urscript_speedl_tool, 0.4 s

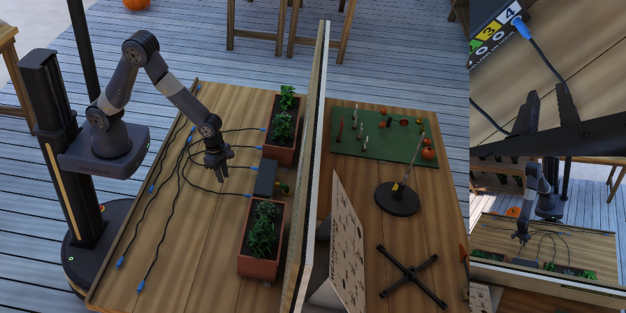R -8 1133 1144, 22 97 -13, -53 0 -85, 24. Base. Camera 1222, 2 67 74, 100 -3 0

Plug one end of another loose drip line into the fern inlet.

speedl(in_tool([0.010, 0.238, 0.007, -0.16, 0.01, 0.59]), a=5)
rq_move(199)
set_base([0.000, 0.000, 0.000])
